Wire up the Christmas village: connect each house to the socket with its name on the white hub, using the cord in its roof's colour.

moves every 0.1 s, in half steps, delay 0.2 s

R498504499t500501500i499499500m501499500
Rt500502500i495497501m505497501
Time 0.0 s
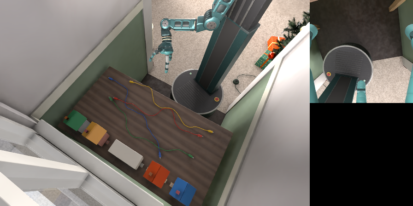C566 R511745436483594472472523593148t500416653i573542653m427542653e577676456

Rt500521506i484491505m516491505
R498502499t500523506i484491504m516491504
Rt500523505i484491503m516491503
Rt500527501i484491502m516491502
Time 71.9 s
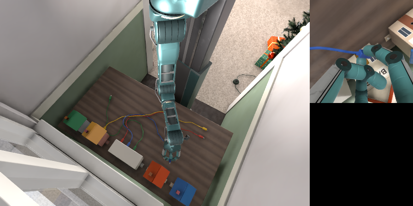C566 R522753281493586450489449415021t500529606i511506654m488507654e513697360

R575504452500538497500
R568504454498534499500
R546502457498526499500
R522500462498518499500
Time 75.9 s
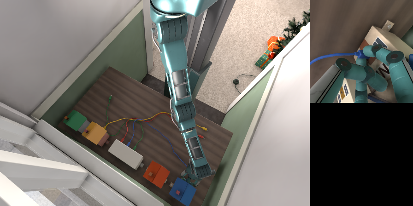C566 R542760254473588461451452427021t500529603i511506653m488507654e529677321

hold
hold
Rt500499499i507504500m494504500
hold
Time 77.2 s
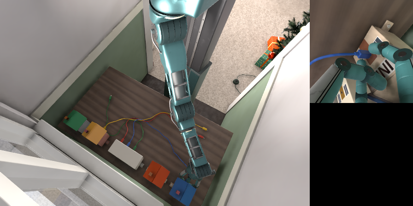C566 R542760253473588460450452428033t500529605i520511653m482511653e529679322

Ri499499499
R502500501
R509486512499500502500i501501500m499500499
R518470529496498502500
R525466550496488502500
R528472565496476502500
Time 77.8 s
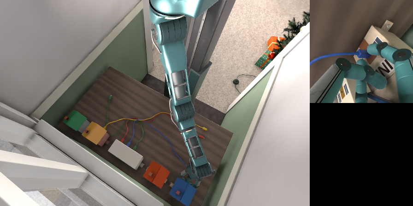C566 R543759254472587460451451428031t500529607i518510652m482510653e529680324

R526486568499466502500
R522498563499462502500
R520504559500462500500
R520504559500462500500
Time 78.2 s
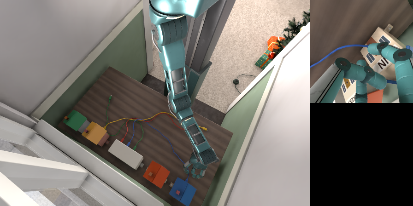C566 R548753266478586454462449423032t500530606i519511652m481511652e527689338

R521502557500460500500
R520502559500460500500
R520502559500462500500
R519502558500462500500
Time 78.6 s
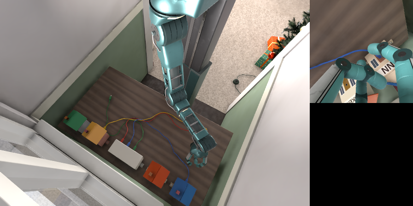C566 R553753277491586450484449415032t500530607i519511652m481511652e524693350

R520502556500460500500
R520502556500460500500
R520502556499462502500
R520502556500462500500
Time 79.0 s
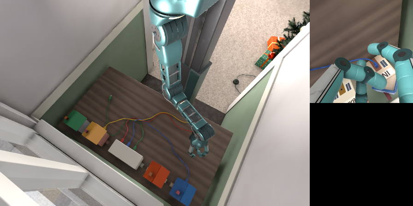C566 R557753289506586449508449415032t500530607i519511652m481511652e520696359

R521504554502462501500
R521504554502460501500
R521506554502460501500
R521506554503460500500
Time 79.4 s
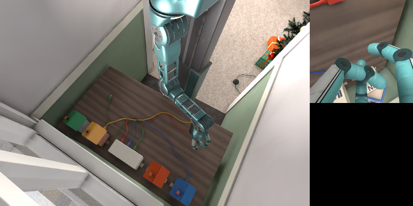C566 R562753301519586452531449420032t500530607i519511652m481511652e516697366

R521508554503462500500
R522510553503462502500
R522512553505462504500
R522514553505462504500
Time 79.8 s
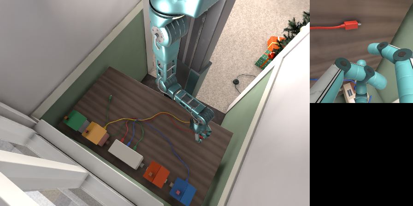C566 R567753312531587460553450431032t500529607i519511652m481511652e513698371

R522516550505462506500
R520518546505464506500
R516520535505474506500
R510520526504482505500
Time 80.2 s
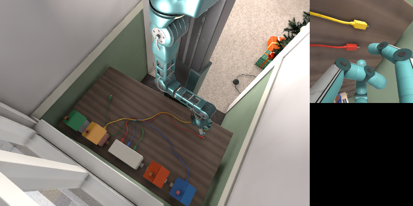C566 R571756323537589472571454447032t500530607i519511652m481511652e512698372

R506512512502490504500
hold
R500502500
hold
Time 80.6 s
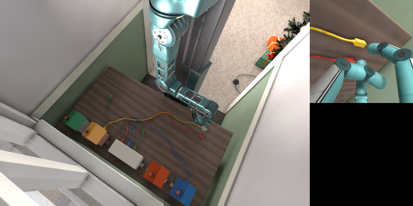C566 R574759329537591480580458457032t500529607i519511652m481511652e513698372

R500506500
R500518500
R500530500501500498500
R500534500
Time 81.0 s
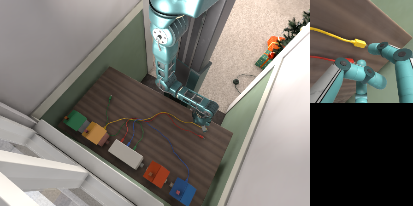C566 R574760329537591480580458457032t500530606i519511652m481511652e513698372

R500532500
R500526500
R500520500
R500512500
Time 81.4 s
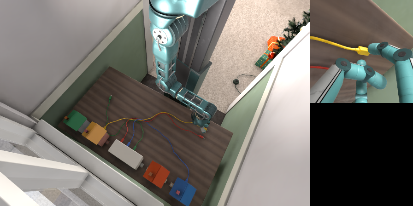C566 R574766329537591480580458457032t500530607i519511652m481511652e513698371

hold
hold
Ri493496501m507496501
hold
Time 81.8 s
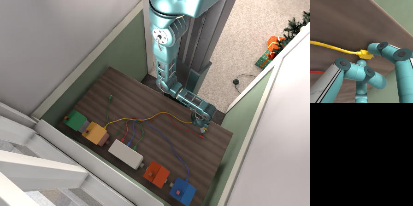C566 R574768329537591480580458457032t500530607i519511652m481511652e514698371

hold
Ri494497499m506497499
Ri493496498m508496498
Ri490494497m510494497
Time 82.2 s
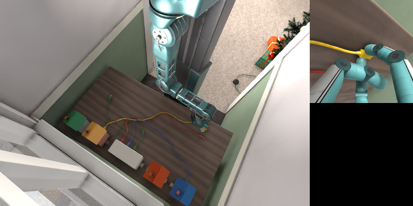C566 R574768329537591480580458457024t500530606i513508654m487508654e514698371

Ri489494496m510494496
Ri488493494m512493494
Ri486492492m514492492
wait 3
R497482500
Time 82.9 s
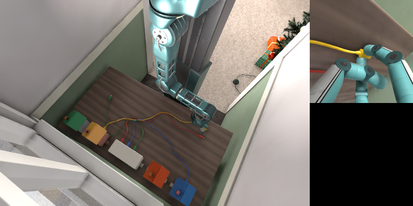C566 R574767329537591480580458457021t500530607i511507654m488507654e513698371

R491460498500504500500
R472450491497516498500
R450456486496528495500
R437468484495534494500
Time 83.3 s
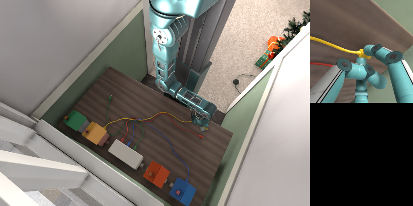C566 R573762329537590479579457455021t500530607i511507654m488507654e513698372

R434478481495536494500
R434486481494538495500
R434490481494538495500
R434492481495538496500
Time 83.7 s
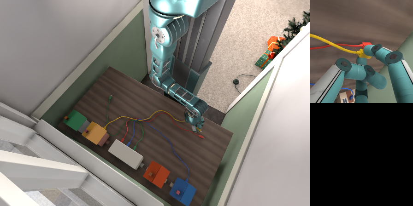C566 R560755325535588468564453439021t500530606i511507654m488507654e505697379

R432494480497538498500
R433496478497538500500
R433498478497538500500
R433500478497538500500
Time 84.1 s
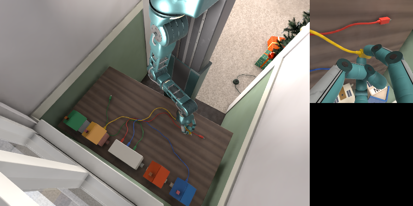C566 R546753321527586457544449426021t500529607i511507654m488507654e502696387

R433500478500538500500
R434500477500538500500
R434502477499538502500
R434504477499538502500
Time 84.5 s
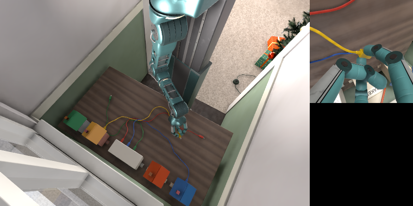C566 R532753316515586451523449417021t500530606i511507654m488507654e504695391

R434504477502538501500
R434504477502538501500
R434504477502538501500
R434504477500538500500
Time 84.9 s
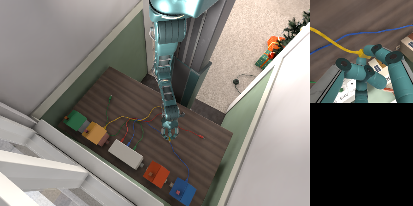C566 R518753311501586449500449414021t500529607i511507654m488507654e508696391

R434502474500538500500
R433504476500538500500
R434502474499538502500
R436502475499536502500
